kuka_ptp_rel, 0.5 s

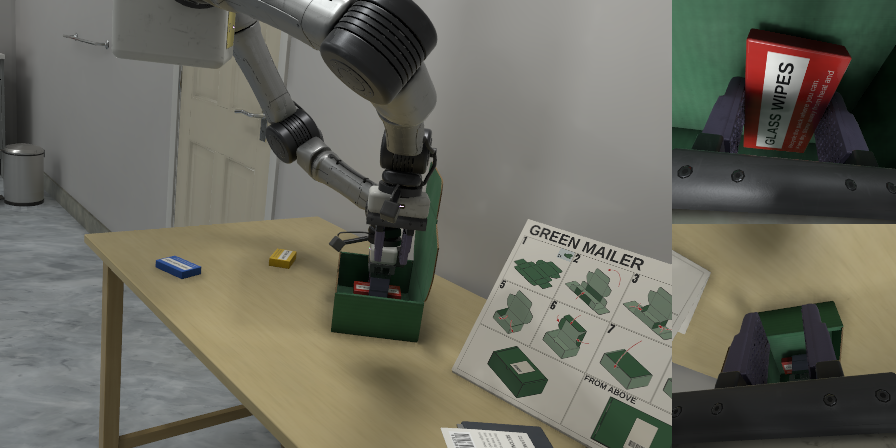R joints 73 52 -112 117 62 -65 -9, 385 -243 209, 0 0 -100, -99 13 0, 30. L joints 29 13 -65 73 32 -78 46, 431 47 34, 0 0 -100, 13 99 0, 57. Torso joints 543. Base. Camera 159 -1278 542, 12 96 -27, 99 -9 11

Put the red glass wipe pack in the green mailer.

L: PTP_REL {A1 -0.20, A2 -1.19, A3 -0.22, A4 -3.44, A5 -0.47, A6 2.01, A7 -0.87}
L: GRIP(72.0)
